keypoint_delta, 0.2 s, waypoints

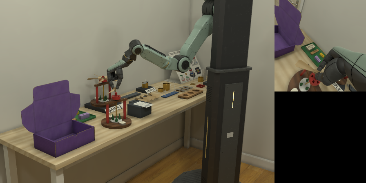R -128 497 1893, 0 100 -5, -93 2 36, 0, tips 19 43 148, 22 68 150, 8 54 76, -14 52 67. Base. Camera 735, 0 27 96, 100 0 0

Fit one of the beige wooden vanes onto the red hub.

R499518499498500500498500500t502518494i503482493m500500500r500500500 B500500500
